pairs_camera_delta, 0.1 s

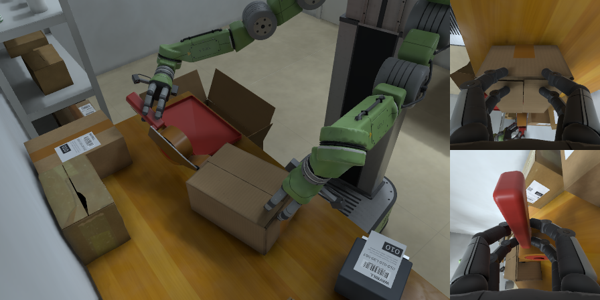R -212 -95 1025, -14 83 -54, -26 50 83, 15, tips 18 -18 146, 18 13 145, -18 15 145, -18 -16 147. L 136 118 830, -27 49 83, -62 57 -54, 55, tips 19 35 147, 18 -36 147, -18 -35 146, -18 34 146. Base. Camera 1536, -7 -72 -69

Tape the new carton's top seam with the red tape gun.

R: position x=-2 y=-16 z=-17 rotation rx=-0.7 ry=+0.5 rz=-0.7 grip=-15 thumb thumb_x=+0 thumb_y=+27 thumb_z=-14 index index_x=+0 index_y=-33 index_z=-19 middle middle_x=+0 middle_y=-40 middle_z=-25 ring ring_x=+0 ring_y=+39 ring_z=-24 | L: position x=+1 y=+4 z=+8 rotation rx=+0.0 ry=+0.7 rz=-0.1 grip=+2 thumb thumb_x=-1 thumb_y=+2 thumb_z=+1 index index_x=+0 index_y=+0 index_z=+0 middle middle_x=+0 middle_y=+2 middle_z=+0 ring ring_x=+0 ring_y=+2 ring_z=+1 | base forward=+0 left=+0 turn_left=+0.0
